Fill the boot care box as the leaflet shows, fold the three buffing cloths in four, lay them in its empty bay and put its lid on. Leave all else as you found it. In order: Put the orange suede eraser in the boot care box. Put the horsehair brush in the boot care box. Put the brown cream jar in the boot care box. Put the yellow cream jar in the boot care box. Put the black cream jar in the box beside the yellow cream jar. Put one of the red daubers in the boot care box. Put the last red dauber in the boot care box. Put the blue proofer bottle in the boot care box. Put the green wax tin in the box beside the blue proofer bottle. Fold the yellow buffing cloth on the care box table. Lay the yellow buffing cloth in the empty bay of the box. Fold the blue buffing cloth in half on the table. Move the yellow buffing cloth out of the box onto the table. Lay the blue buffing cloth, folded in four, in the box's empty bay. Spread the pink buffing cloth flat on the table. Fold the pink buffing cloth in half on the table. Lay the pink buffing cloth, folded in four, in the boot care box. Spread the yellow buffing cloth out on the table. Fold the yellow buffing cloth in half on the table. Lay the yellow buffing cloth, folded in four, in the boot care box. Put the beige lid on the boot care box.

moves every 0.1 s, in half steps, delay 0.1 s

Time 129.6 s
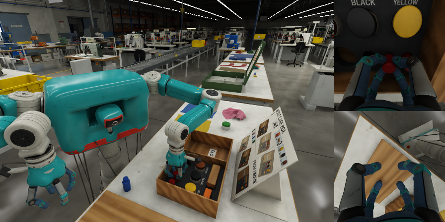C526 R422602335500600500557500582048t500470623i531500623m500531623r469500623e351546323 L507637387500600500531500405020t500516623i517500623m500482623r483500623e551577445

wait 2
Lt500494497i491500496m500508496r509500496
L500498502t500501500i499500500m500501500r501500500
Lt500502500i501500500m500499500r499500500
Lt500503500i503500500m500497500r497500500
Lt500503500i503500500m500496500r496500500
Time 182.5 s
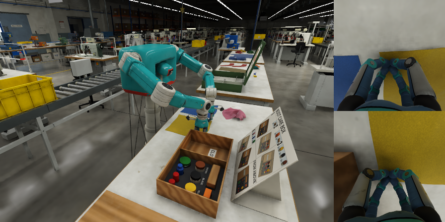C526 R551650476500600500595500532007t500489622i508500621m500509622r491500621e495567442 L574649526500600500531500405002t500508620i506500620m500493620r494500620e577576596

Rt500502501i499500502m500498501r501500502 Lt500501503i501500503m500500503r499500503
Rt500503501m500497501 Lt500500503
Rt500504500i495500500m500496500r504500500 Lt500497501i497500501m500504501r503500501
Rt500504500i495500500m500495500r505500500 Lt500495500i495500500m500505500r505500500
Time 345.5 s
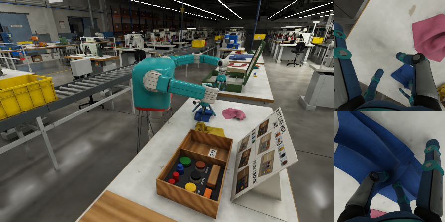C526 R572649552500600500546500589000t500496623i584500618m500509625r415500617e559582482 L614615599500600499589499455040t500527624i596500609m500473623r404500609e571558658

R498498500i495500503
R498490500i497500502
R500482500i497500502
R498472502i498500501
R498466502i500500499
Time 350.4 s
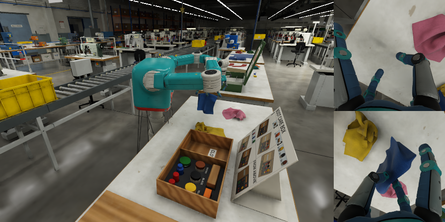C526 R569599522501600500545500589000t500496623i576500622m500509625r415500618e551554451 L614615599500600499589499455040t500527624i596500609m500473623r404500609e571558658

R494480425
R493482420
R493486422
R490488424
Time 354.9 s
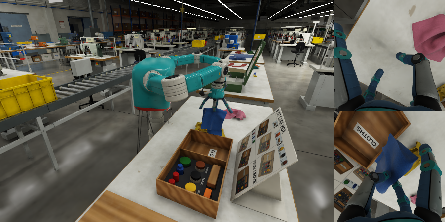C526 R565598463500600500545500589000t500496623i576500622m500509625r415500618e512552417 L614615599500600499589499455040t500527624i596500609m500473623r404500609e571558658

R512528530
R506536515
R499540504
R495540495
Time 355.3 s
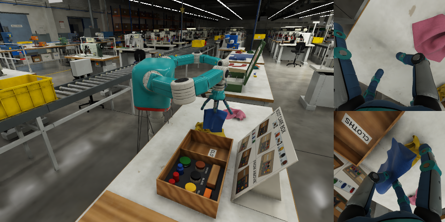C526 R568605468500600500545500589000t500496623i576500622m500509625r415500618e516556418 L614615599500600499589499455040t500527624i596500609m500473623r404500609e571558658

R493538489
R490532484
R488526482
R487520478
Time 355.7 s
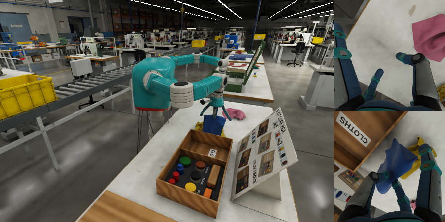C526 R567613466500600500545500589000t500496623i576500622m500509625r415500618e514559417 L614615599500600499589499455040t500527624i596500609m500473623r404500609e571558658

R487514474
R485512474
R483510473
R484508472
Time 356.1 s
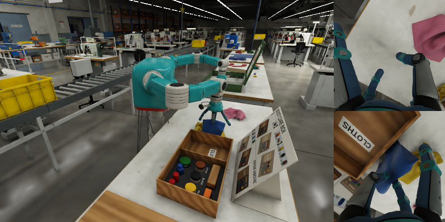C526 R563617460500600500545500589000t500496623i576500622m500509625r415500618e507558414 L614615599500600499589499455040t500527624i596500609m500473623r404500609e571558658

R486506472
R487504476
R487502478
R485502476
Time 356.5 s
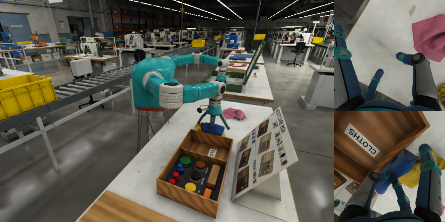C526 R561619455500600500545500589000t500496623i576500622m500509625r415500618e501557413 L614615599500600499589499455040t500527624i596500609m500473623r404500609e571558658

R485502476
R487500476
R487500476
R487500476
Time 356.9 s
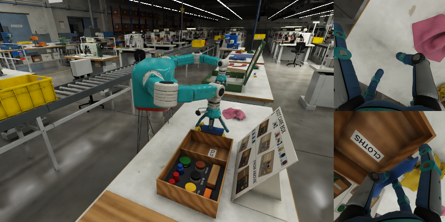C526 R558620449500600500545500589000t500496623i576500622m500509625r415500618e496555412 L614615599500600499589499455040t500527624i596500609m500473623r404500609e571558658

R485500476
R487500476
R487502476
R487502478
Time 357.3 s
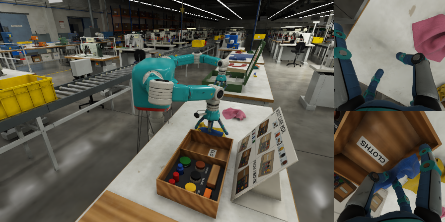C526 R556621445500600500545500589000t500496623i576500622m500509625r415500618e493553412 L614615599500600499589499455040t500527624i596500609m500473623r404500609e571558658

R487502478
R489504480
R489504480
R489504480
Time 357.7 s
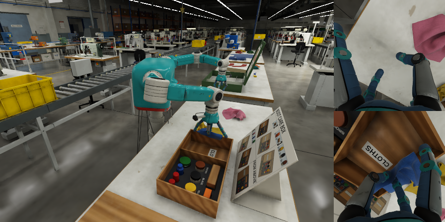C526 R553622440500600500545500589000t500496623i576500622m500509625r415500618e488551411 L614615599500600499589499455040t500527624i596500609m500473623r404500609e571558658

R489506480
R490506483
R490506483
R492504485
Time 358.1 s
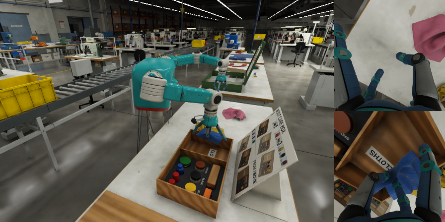C526 R551624435500600500545500589000t500496623i576500622m500509625r415500618e485549412 L614615599500600499589499455040t500527624i596500609m500473623r404500609e571558658

R493504489
hold
R496498497
hold
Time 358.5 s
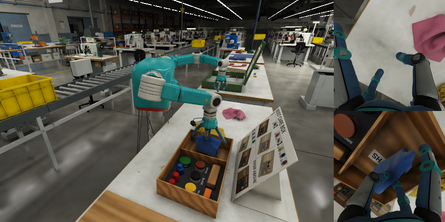C526 R550625433500600500545500589000t500496623i576500622m500509625r415500618e484549412 L614615599500600499589499455040t500527624i596500609m500473623r404500609e571558658

hold
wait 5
R497500495
R493504489
R490508483
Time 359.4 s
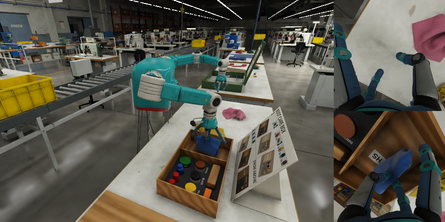C526 R550625433500600500545500589000t500496623i576500622m500509625r415500618e484549412 L614615599500600499589499455040t500527624i596500609m500473623r404500609e571558658

R489510480
R489510480500500502500
R487510478
R489510478
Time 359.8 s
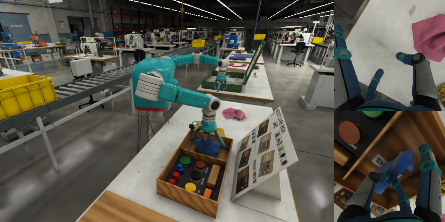C526 R547628428499600500545500589000t500496623i576500622m500509625r415500618e482548412 L614615599500600499589499455040t500527624i596500609m500473623r404500609e571558658

R489512480
R490516486
R495518491
R498518498
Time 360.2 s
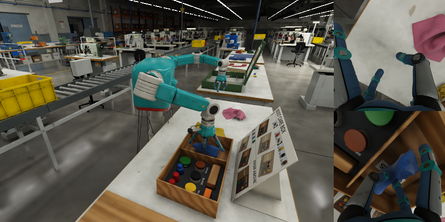C526 R545631425499600500545500589000t500496623i576500622m500509625r415500618e481548412 L614615599500600499589499455040t500527624i596500609m500473623r404500609e571558658

R500518502
R501520506
R501518506
R501516506
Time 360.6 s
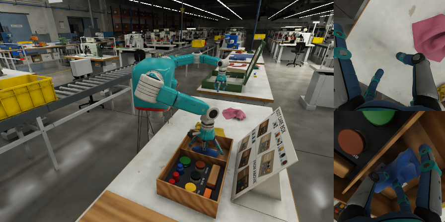C526 R546636425499600500545500589000t500496623i576500622m500509625r415500618e483551411 L614615599500600499589499455040t500527624i596500609m500473623r404500609e571558658

R503514506
R503514506
R501514506
R501512506
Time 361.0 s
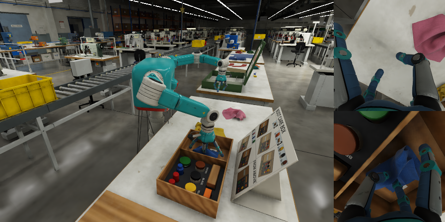C526 R546640426499600500545500589000t500496623i576500622m500509625r415500618e485553411 L614615599500600499589499455040t500527624i596500609m500473623r404500609e571558658

R501510506
hold
hold
hold
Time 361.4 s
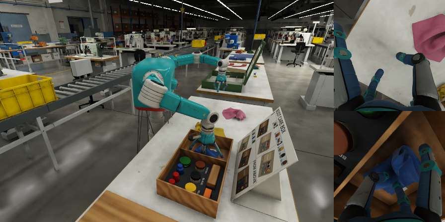C526 R547642427499600500545500589000t500496623i576500622m500509625r415500618e485554411 L614615599500600499589499455040t500527624i596500609m500473623r404500609e571558658

R500490502
R500482502
R499474504
R501466506
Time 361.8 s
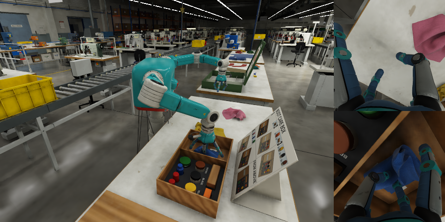C526 R547640427499600500545500589000t500496623i576500622m500509625r415500618e485554411 L614615599500600499589499455040t500527624i596500609m500473623r404500609e571558658

R503454506
R503444508
R503436510
R506428515
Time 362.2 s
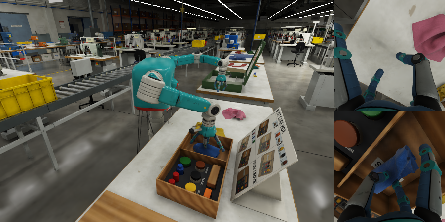C526 R548630429499600500545500589000t500496623i576500622m500509625r415500618e483549412 L614615599500600499589499455040t500527624i596500609m500473623r404500609e571558658

R507426519
R509424525
R510426528
R514428530
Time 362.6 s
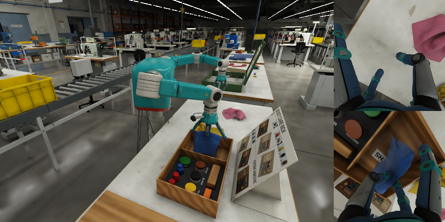C526 R550614434500600500545500589000t500496623i576500622m500509625r415500618e483546412 L614615599500600499589499455040t500527624i596500609m500473623r404500609e571558658

R517432537
R520440545500500498500e534500503
R525454554
R530470563
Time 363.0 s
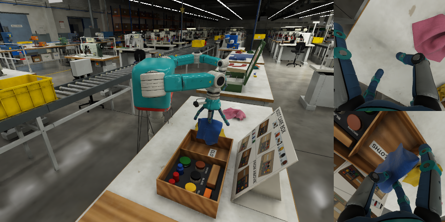C526 R554601442500600500545500589000t500496623i576500622m500509625r415500618e490546413 L614615599500600499589499455040t500527624i596500609m500473623r404500609e571558658

R533484567
R533492569
R531494569
R529496565
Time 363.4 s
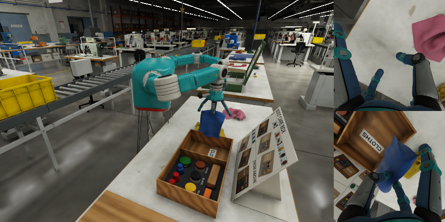C526 R561598455500600500545500589000t500496623i576500622m500509625r415500618e502550414 L614615599500600499589499455040t500527624i596500609m500473623r404500609e571558658

R527506554
R521516541
R510526528
R504534515
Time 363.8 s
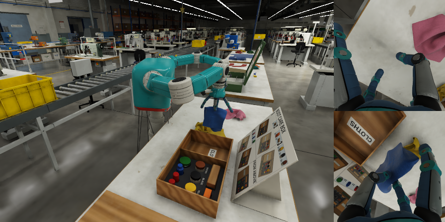C526 R567600468500600500545500589000t500496623i576500622m500509625r415500618e516555418 L614615599500600499589499455040t500527624i596500609m500473623r404500609e571558658

R500540502
R495542493
R492538487
R489532480
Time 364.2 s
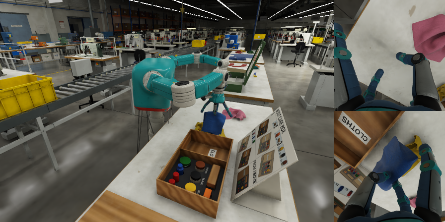C526 R567610468500600500545500589000t500496623i576500622m500509625r415500618e515559417 L614615599500600499589499455040t500527624i596500609m500473623r404500609e571558658

R487526476
R483522473
R482518469
R482516467
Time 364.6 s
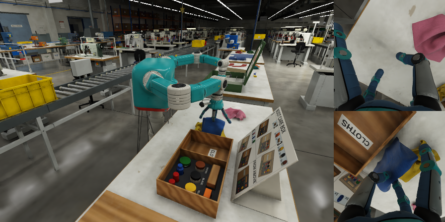C526 R565615463500600500545500589000t500496623i576500622m500509625r415500618e511560415 L614615599500600499589499455040t500527624i596500609m500473623r404500609e571558658

R484512470
R486510472
R485510474
R485510474
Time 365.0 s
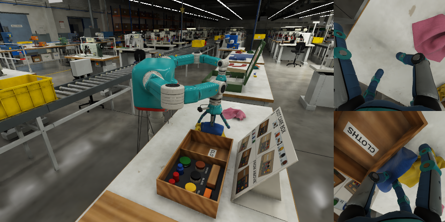C526 R561619456500600500545500589000t500496623i576500622m500509625r415500618e503558413 L614615599500600499589499455040t500527624i596500609m500473623r404500609e571558658

R483510473
R485510476
R485510476
R487512476
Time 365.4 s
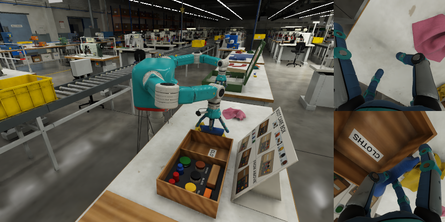C526 R559621451500600500545500589000t500496623i576500622m500509625r415500618e498557412 L614615599500600499589499455040t500527624i596500609m500473623r404500609e571558658

R489514478
R490514483
R490514483
R490516483
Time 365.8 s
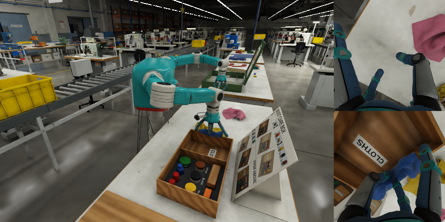C526 R556625446500600500545500589000t500496623i576500622m500509625r415500618e495556411 L614615599500600499589499455040t500527624i596500609m500473623r404500609e571558658

R490518484
R490518484
R492516485
R492518485
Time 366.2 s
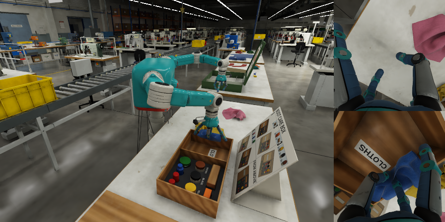C526 R554629442500600500545500589000t500496623i576500622m500509625r415500618e492556411 L614615599500600499589499455040t500527624i596500609m500473623r404500609e571558658

R490518484
R490518484
R490518484
R492518485
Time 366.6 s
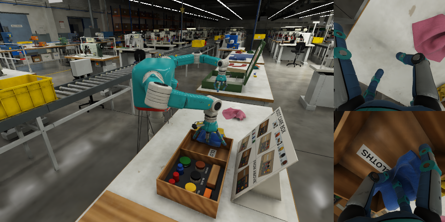C526 R553634439500600500545500589000t500496623i576500622m500509625r415500618e490557411 L614615599500600499589499455040t500527624i596500609m500473623r404500609e571558658

R492518485
R490518484
R492514485
R492512487
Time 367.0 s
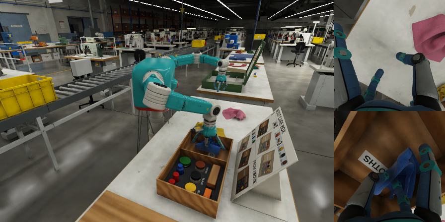C526 R551638435500600500545500589000t500496623i576500622m500509625r415500618e489557411 L614615599500600499589499455040t500527624i596500609m500473623r404500609e571558658

R492512487
R490510484
R492508487
R493506489
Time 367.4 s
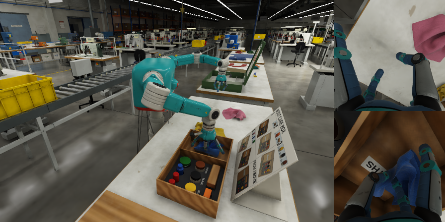C526 R550641433500600500545500589000t500496623i576500622m500509625r415500618e488557410 L614615599500600499589499455040t500527624i596500609m500473623r404500609e571558658

hold
hold
R498498500
hold
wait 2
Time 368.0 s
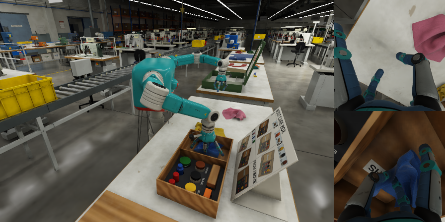C526 R549642431500600500545500589000t500496623i576500622m500509625r415500618e487557410 L614615599500600499589499455040t500527624i596500609m500473623r404500609e571558658

R496496497498500502500
R495496493494500503500
R493496491491500505500
R493496489491500505500
R492494487489500505500
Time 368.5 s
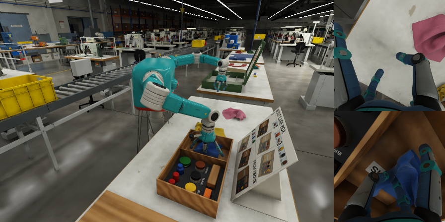C526 R548642429497600495545505589000t500496623i576500622m500509625r415500618e488557410 L614615599500600499589499455040t500527624i596500609m500473623r404500609e571558658

R492494485489500505500
R492496487489500505500e506496501
R492496487489500505500
R493496489491500505500
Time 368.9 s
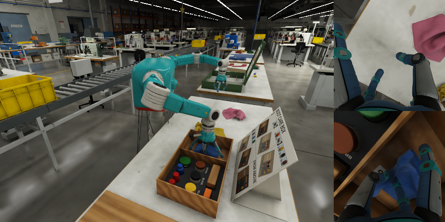C526 R546641426494599487545514588000t500496623i576500622m500509625r415500618e488556411 L614614599500600499589499455040t500527624i596500609m500473623r404500609e571558658

R495496493
R497496495498500502500
hold
hold
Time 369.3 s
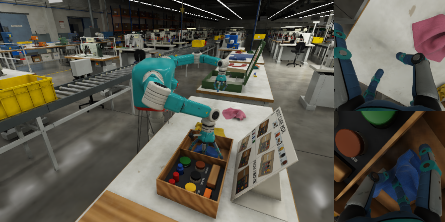C526 R545641424492598484544518588000t500496623i576500622m500509625r415500618e489557411 L614615599500600499589499455040t500527624i596500609m500473623r404500609e571558658

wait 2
R501502504t500510494i502500499m500480488r499500499
R501506506500502498500t500501497i510500495m500491493r496500497
R501506504t500491500i514500492m500503497r493500495
R499502504t500488500i517500488m500508498r492500494
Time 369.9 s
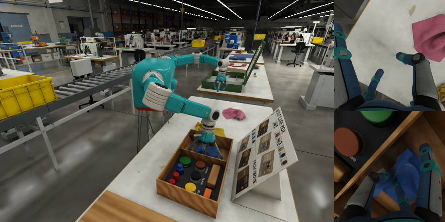C526 R546642425492598484545518588000t500496623i578500621m500509625r416500618e489557410 L614615599500600499589499455040t500527624i596500609m500473623r404500609e571558658

Rt500487501m500510499
Rt500493501m500508501
Rt500498501i504500496m500503501r497500497
R500498500t500501500r497500497
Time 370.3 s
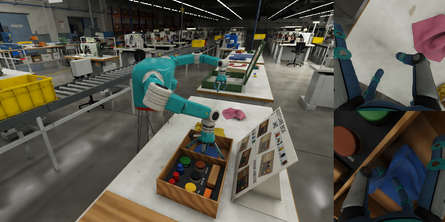C526 R546643426492598484545517588021t500482623i594500610m500517623r409500613e490558410 L614615599500600499589499455040t500527624i596500609m500473623r404500609e571558658

Rr496500497
Ri500500501r497500497
Ri501500500
Rr497500497
